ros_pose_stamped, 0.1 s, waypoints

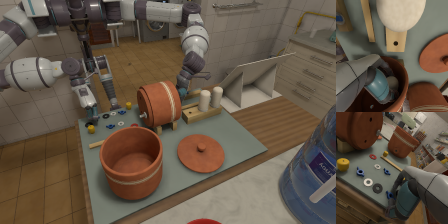R 587 -71 31, 1 0 -100, 100 5 1, 20, tips 24 30 133, 25 86 136, 9 55 92. L 776 249 121, 49 -86 -17, 30 -1 95, 42, tips 21 -27 153, 30 -88 154, 6 -90 154. Base. Camera 1372 -52 656, -68 35 -64, 44 90 2
right_pose: {position: {x: 0.5874, y: -0.0715, z: 0.0311}, orientation: {x: 0.690, y: 0.724, z: 0.004, w: 0.004}}
right_gripper: {position: 0.0200}
right_thumb: {thumb_x: 0.0243, thumb_y: 0.0300, thumb_z: 0.1335}
right_index: {index_x: 0.0251, index_y: 0.0862, index_z: 0.1357}
right_middle: {middle_x: 0.0087, middle_y: 0.0545, middle_z: 0.0925}
left_pose: {position: {x: 0.7761, y: 0.2487, z: 0.1214}, orientation: {x: 0.707, y: 0.289, z: 0.083, w: 0.639}}
left_gripper: {position: 0.0415}
left_thumb: {thumb_x: 0.0211, thumb_y: -0.0270, thumb_z: 0.1531}
left_index: {index_x: 0.0295, index_y: -0.0883, index_z: 0.1540}
left_middle: {middle_x: 0.0059, middle_y: -0.0896, middle_z: 0.1542}
base: {forward: 0.0000, left: 0.0000, turn_left: 0.000}

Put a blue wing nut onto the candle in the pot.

right_pose: {position: {x: 0.5875, y: -0.0711, z: 0.0263}, orientation: {x: 0.690, y: 0.724, z: 0.004, w: 0.004}}
right_gripper: {position: 0.0199}
right_thumb: {thumb_x: 0.0242, thumb_y: 0.0301, thumb_z: 0.1335}
right_index: {index_x: 0.0250, index_y: 0.0861, index_z: 0.1357}
right_middle: {middle_x: 0.0087, middle_y: 0.0545, middle_z: 0.0926}
left_pose: {position: {x: 0.7764, y: 0.2490, z: 0.1216}, orientation: {x: 0.707, y: 0.289, z: 0.083, w: 0.640}}
left_gripper: {position: 0.0267}
left_thumb: {thumb_x: 0.0228, thumb_y: -0.0560, thumb_z: 0.1452}
left_index: {index_x: 0.0284, index_y: -0.0693, index_z: 0.1492}
left_middle: {middle_x: 0.0061, middle_y: -0.0790, middle_z: 0.1514}
base: {forward: -0.0005, left: 0.0005, turn_left: 0.000}
